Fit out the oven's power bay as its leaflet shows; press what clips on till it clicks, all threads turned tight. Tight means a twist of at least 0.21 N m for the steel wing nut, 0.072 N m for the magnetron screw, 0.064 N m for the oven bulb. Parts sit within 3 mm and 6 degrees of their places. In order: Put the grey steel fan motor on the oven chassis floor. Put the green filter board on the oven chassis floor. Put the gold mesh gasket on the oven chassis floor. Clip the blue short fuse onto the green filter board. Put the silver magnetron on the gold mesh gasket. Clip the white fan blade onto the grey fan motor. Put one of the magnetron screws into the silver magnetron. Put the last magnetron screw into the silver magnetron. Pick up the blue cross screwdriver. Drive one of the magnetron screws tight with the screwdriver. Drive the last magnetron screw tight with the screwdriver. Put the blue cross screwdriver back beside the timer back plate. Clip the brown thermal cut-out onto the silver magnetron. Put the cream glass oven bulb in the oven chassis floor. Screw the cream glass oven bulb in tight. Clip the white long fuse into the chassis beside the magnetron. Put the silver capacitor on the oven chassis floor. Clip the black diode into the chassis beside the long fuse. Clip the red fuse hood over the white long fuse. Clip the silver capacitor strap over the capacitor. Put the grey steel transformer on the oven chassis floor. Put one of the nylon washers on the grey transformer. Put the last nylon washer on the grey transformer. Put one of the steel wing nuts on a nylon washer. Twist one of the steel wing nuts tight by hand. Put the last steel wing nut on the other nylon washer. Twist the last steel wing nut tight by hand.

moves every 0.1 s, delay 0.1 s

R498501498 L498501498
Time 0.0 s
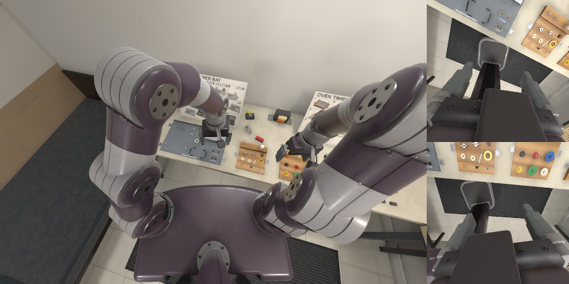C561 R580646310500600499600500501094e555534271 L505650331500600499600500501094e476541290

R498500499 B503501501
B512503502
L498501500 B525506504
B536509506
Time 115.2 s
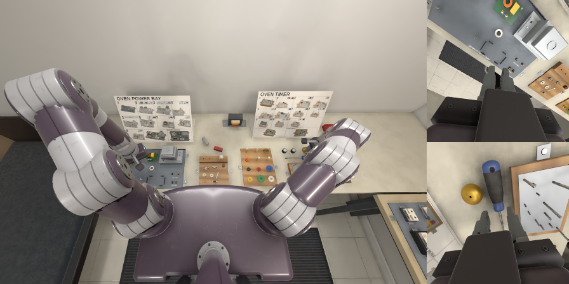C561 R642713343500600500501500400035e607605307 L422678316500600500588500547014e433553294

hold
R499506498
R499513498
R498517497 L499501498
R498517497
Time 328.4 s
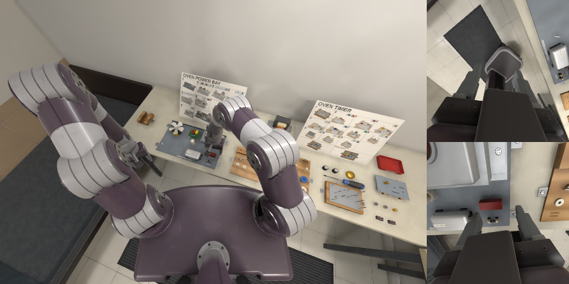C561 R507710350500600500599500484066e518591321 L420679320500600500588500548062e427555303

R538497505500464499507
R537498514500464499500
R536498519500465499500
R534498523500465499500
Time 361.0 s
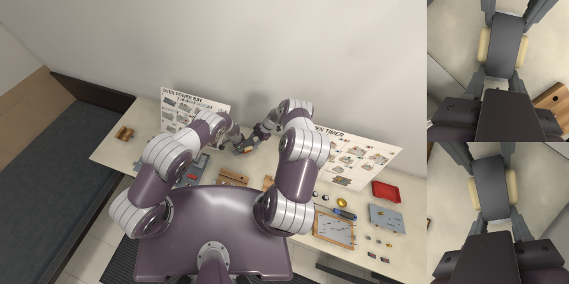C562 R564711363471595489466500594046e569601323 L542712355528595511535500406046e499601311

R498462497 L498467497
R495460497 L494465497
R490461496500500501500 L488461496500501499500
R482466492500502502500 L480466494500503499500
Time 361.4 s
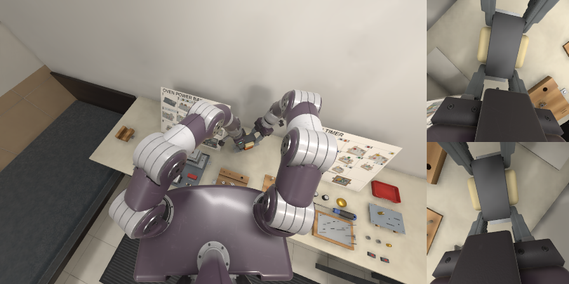C562 R563698363472595490466500594046e567590321 L540699355529595511534500406046e498590310

R476472490501505501500 L473472494500506499500
R471478488500506501500 L468478492500506499500
R470479488500505501500 L467479491500506499500
R470480487501505501500 L467481491500505499500
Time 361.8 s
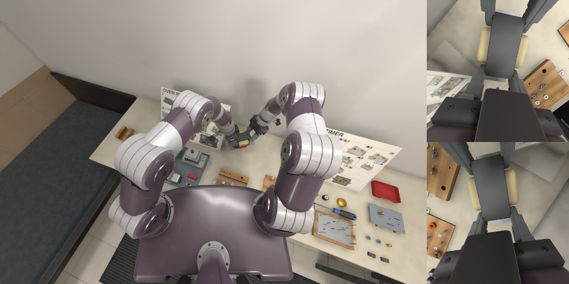C562 R551688358471595492474500597046e560577316 L528689353530595508526500403046e488577307

R470481487501505501500 L467482491500506500500
R470481487500505501500 L467482491500505500500
R470481487500505501500 L467482491500505500500
R470481487501505501500 L466482492500506500500
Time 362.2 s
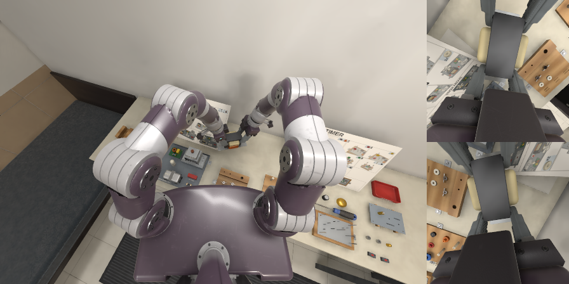C562 R540682354471595494482500598046e555571312 L517684350530595506518500402046e482572305

R469481487501505501500 L466482492500506500500
R469480487500505501500 L466482492500505500500
R470480486500505501500 L467482491500505500500
R472482487501504502500 L469483492501505500500
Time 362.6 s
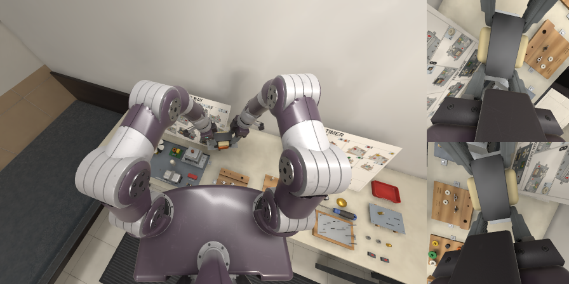C562 R527676350471596497491500600046e548565307 L503677347531595503509500400046e473566302

R474483488501504502500 L471485492500504500500
R478484489500503502500 L475486494500504500500
R482486491500503502500 L479488495500503500500
R487488492 L484490496500502500500
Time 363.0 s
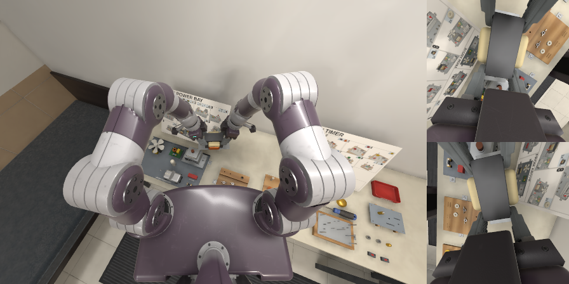C562 R515671345470596499499500600046e541560301 L492672345531595500502500400046e466561298

R491489494501501501500 L488492497501501500500
R496491495 L493493498
L497495498500500500500
R501494497500499502500
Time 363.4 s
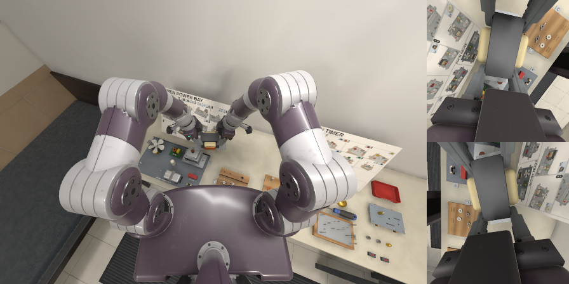C562 R512670344471596500500500600046e540558299 L489671344531595500500500400046e464560297

hold
hold
R501494497
hold
hold
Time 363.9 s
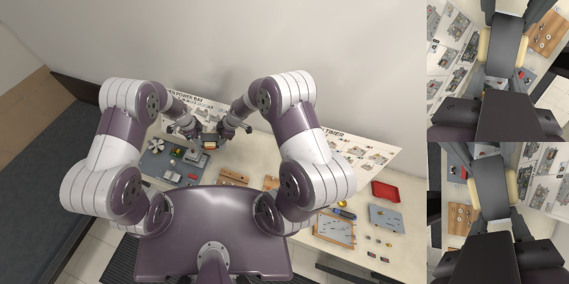C562 R512670344470596500500500600046e540558299 L489671344531595500500500400046e464560297

hold
B498505498
B495513493
B492522488
B489531484
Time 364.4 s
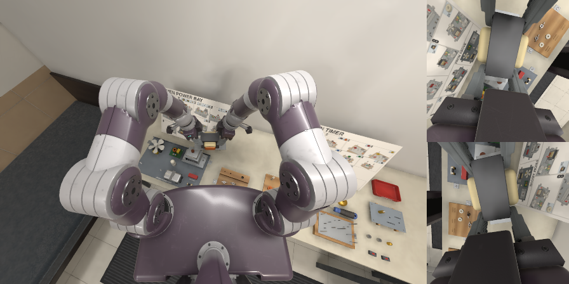C562 R511670344470595500500500600046e537558298 L488671344531595500500500400046e461560296

B486540479
B483547475
B481553472
B480558470
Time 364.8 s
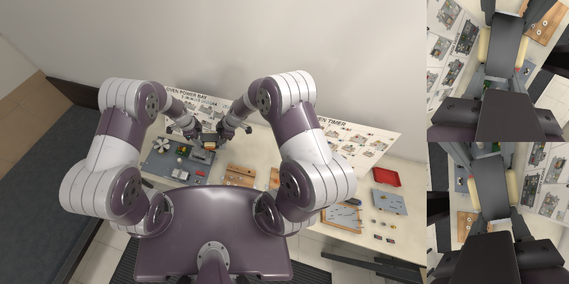C562 R512670344470595500500500600046e539558299 L488671344531595500500500400046e463560297

B479562468
B479564466
B478565466
B478564467
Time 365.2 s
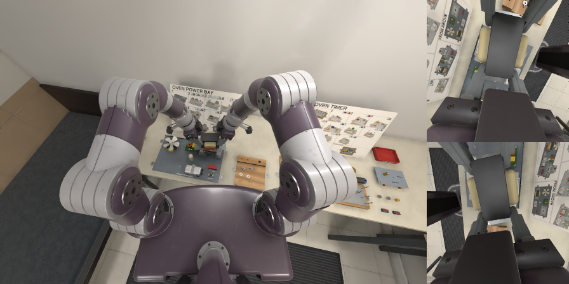C561 R512670344470595500500500600046e539559300 L489671344531595500500500400046e463560298

B479562467
B480559469
B479554473
B481548476
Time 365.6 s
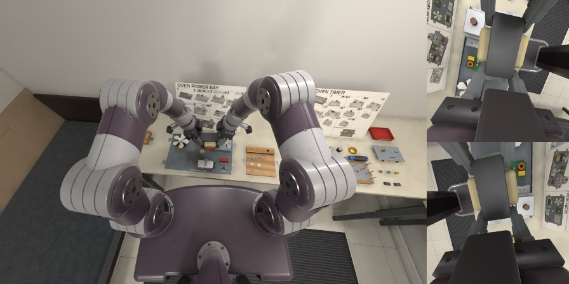C561 R511670346470595500500500600046e538559303 L488671346531595500500500400046e462561301

B484541479
R498497503 B487533481
B491524485
B495515491
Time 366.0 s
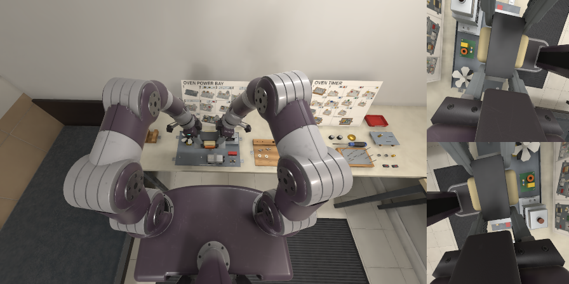C561 R513670350471596500500500600046e542561309 L490671350532595500500500400046e467563307

B499506497
hold
hold
hold
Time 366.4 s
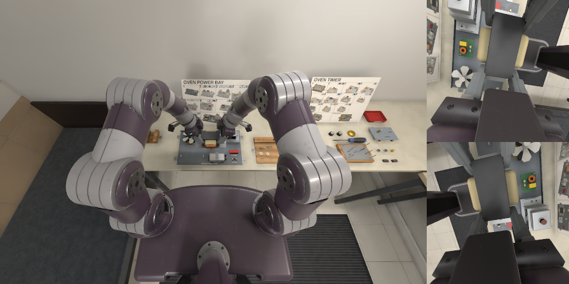C561 R512671350470595500500500600046e539562308 L489672350531595500500500400046e463563306

hold
hold
hold
hold
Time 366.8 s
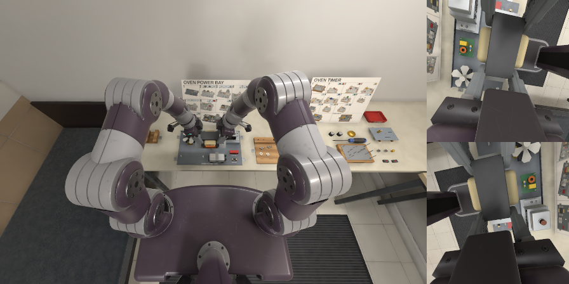C561 R512670350470595500500500600046e540561309 L489672350531595500500500400046e464563307

R499498498500500500500 L498499498
R495501497 L494501497
R490503497 L489504498
R487506498 L485506498
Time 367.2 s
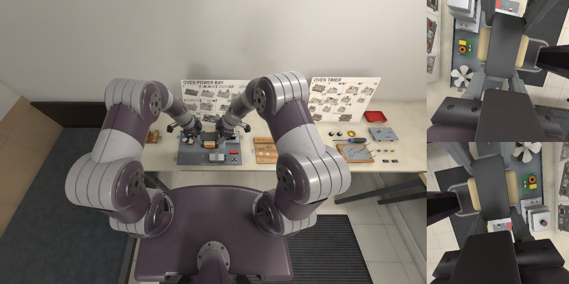C561 R511672349470595500500500600046e538562309 L488673349531595500500500400046e463564307

R484509497 L482509498
R482512497 L480512498
R479514497 L477515498500500500500
R477516496 L475516498
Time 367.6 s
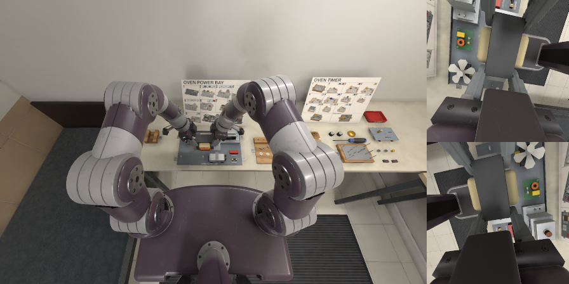C561 R504677349470595500500500600046e534567311 L481679349531595500500500400046e460567309

R476517495500500501500 L474518497
R476517496 L474517498
R476517495 L474517497500500501500
R478517495500500500500 L475517498
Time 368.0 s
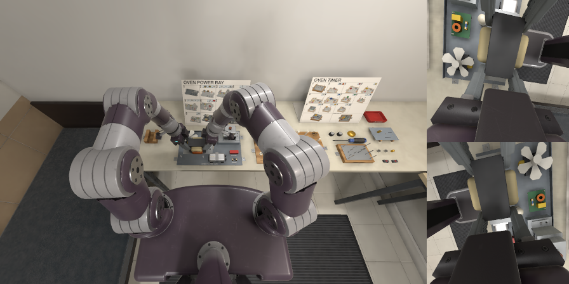C561 R492688349470595500501500600046e525577314 L469689349532595499499499400046e452576314

R482517495500500500500 L480518498
R487517496 L485518498
R494515497 L491516499
R499512497 L497513499
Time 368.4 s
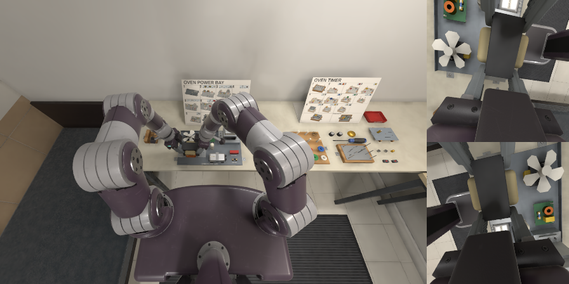C561 R485696349470595500502500600046e521584316 L462698348532595499498499400046e449582316

R502509496 L500509499
R503505496 L500505499
L500501499
R502496497
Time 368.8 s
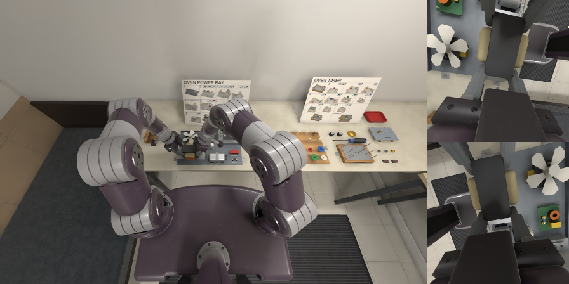C561 R483703348470595500502500600046e519589317 L461704348532595499498499400046e447588318

hold
hold
hold
R503496498 L501497499
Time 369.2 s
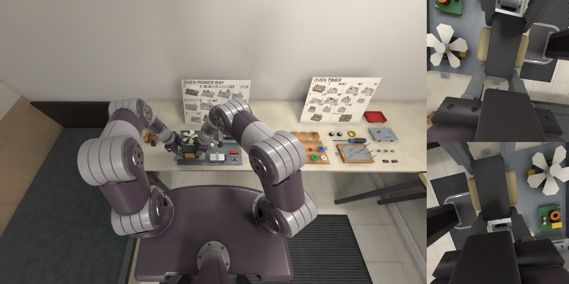C561 R483703348471596500502500600046e519589317 L461704348532595499498499400046e448588318

R503499498501498502500 L501498500501498501500
R503500499 L502500500
R504500499500498502500 L502500500500498501500
R504500499 L502500500500498501500
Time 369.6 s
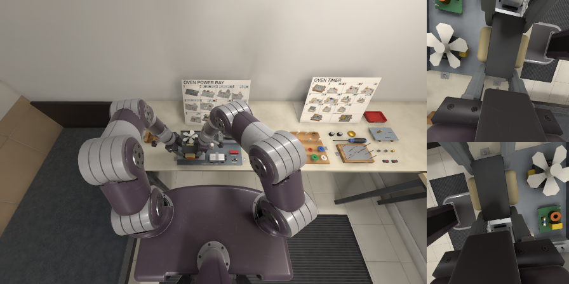C561 R484705349470595501501500600046e519591317 L461706348531595500499500400046e448589318

R503499499500498501500 L502499500500498501500
R503498498 L501498500
hold
R502497497 L500497499
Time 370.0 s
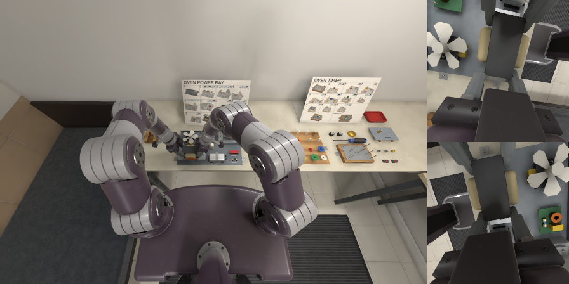C561 R484706349469595500500500600046e520593318 L461707349530595499500499400046e448590318

hold
R502497497
L500496500
L501496499
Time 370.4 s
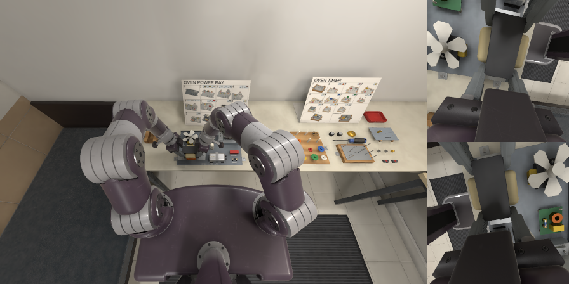C561 R484707349469595500500500600046e520593318 L461708349530596499500499400046e448590319

R502497497 L501496499
R502498497 L501497499
R502499497 L501499500
R502500498 L501500500
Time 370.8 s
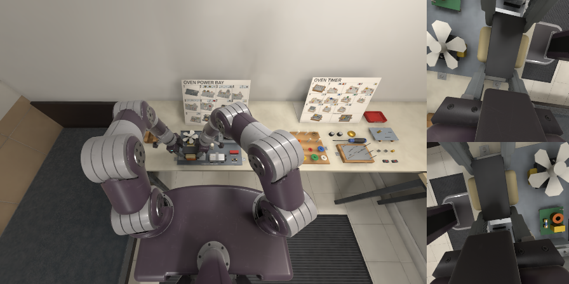C561 R484707349469595500500500600046e520594318 L461709349529596499500499400046e448591319

R502500498 L501500500
R502501497 L501500499
R502501497 L501500499
R502500497 L501500499
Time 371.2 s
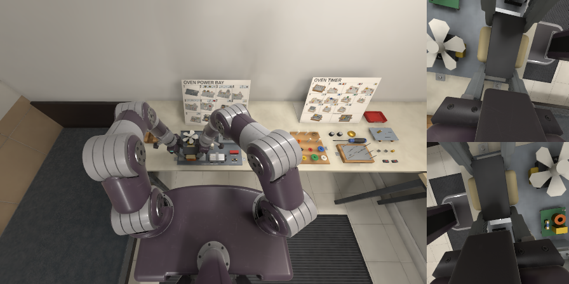C561 R484710349469595500500500600046e519596318 L461711348529596499500499400046e448593319

R502500497 L500500500
R503501497 L501501499
R503501497 L501501499
R503500498 L501500500
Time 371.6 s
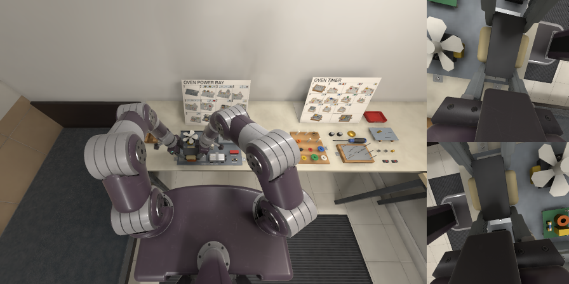C561 R484712349469595500500500600046e519598318 L461713348529596499500499400046e448595320

R503500497 L500500500501499500500
hold
R502499497 L500500500
hold
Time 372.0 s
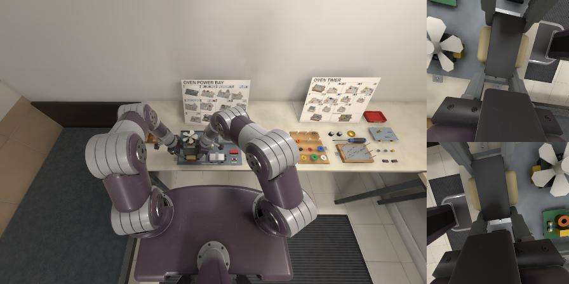C561 R484712350468595500500500600046e519599319 L461714349529596499500499400046e448596321

hold
R502496499500500500500 L500496499500500500500
hold
hold
R502496498
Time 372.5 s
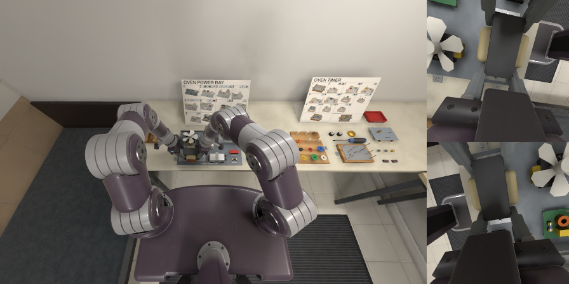C561 R484712350468595500500500600046e519599319 L461713349529596499500499400046e448595320

R502495498
L501496498
hold
hold
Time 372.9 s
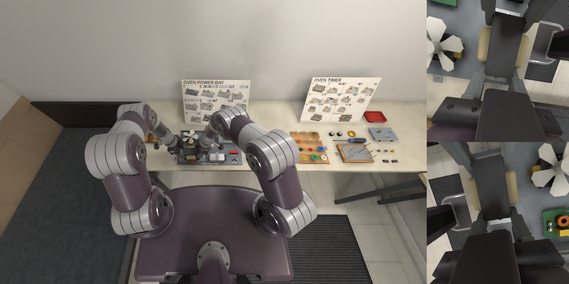C561 R484712350469595500500500600046e519599319 L461713349529596499500499400046e448595320

hold
R501500498500500500518 L501500498500500500518
hold
hold
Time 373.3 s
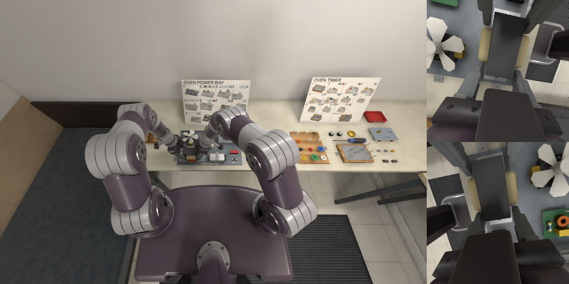C561 R483712350469595500500500600064e519599320 L461713350529596500500500400064e448596321

hold
hold
R502502498500499501500 L501501499501499500500
R503498497 L500498499
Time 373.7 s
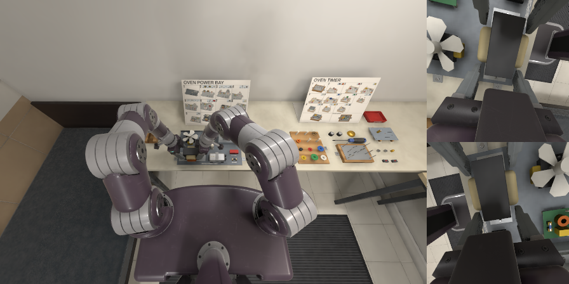C561 R484712350469595500500500600064e519599320 L461713350529596499500499400064e448596321

R504491497 L498492499
R506485498 L496485498
R508479499 L494478499
R509475499 L493475499
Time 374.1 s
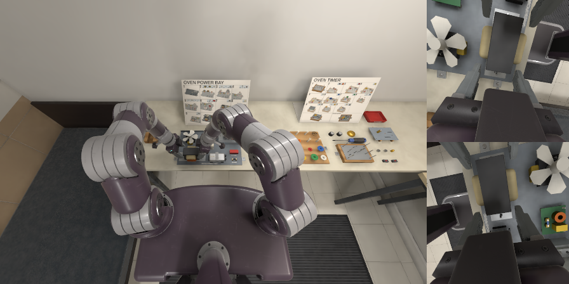C561 R485708350468595500499500600064e520596319 L459709350529596501501500400064e447593320

R510475499 L493474499
R513481500499504499500 L492478497498496501500
R519492500496513498500 L491486492496488502500
R525501501493521498465 L489491489494480503500
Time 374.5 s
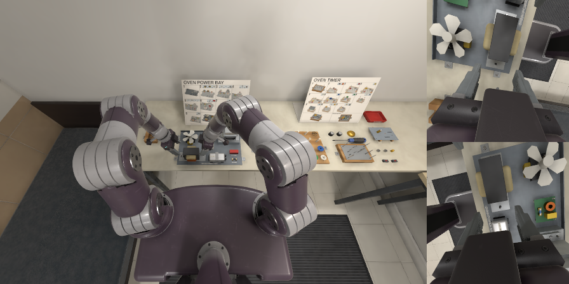C561 R490698350468595500504501600064e524586318 L455699349529596501506499400064e445583317

R530505502491527497500 L486492487492475503500
R533506501490530496500 L484492485492472504500
R534506501491531496500 L484492485493471504500
R535505501492532497500 L483491484493470504500
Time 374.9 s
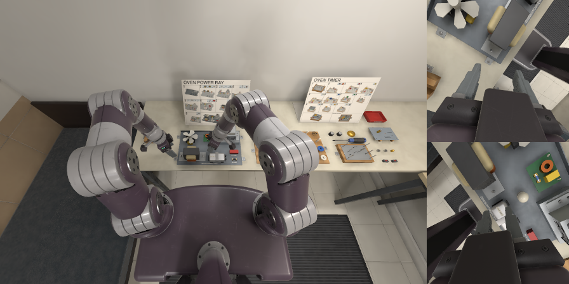C561 R503700351473596500544513589029e529584321 L449695343523597501543490410064e443577314

R534505500492532497500 L484491484493470504500
R534506500492531496500 L484491485493470505500
R534507501492531496500 L483492484494470505500
R534506502493532496500 L483492484495470505500
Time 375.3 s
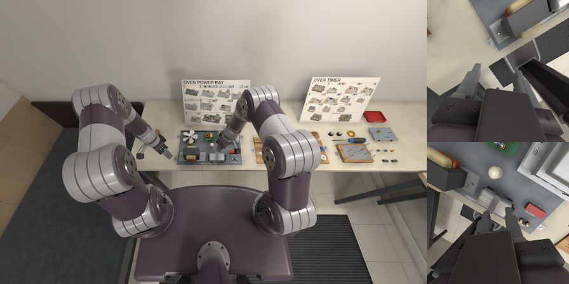C561 R518702352477597500581519556029e536583325 L441690338517599501579487439064e440571312

R534506500493532496500 L483491484495470504500
R534505500494531496500 L484491484496470504500
R534505501494531496500 L483492484496469505500
R534506500495532497500 L483492485497469505500
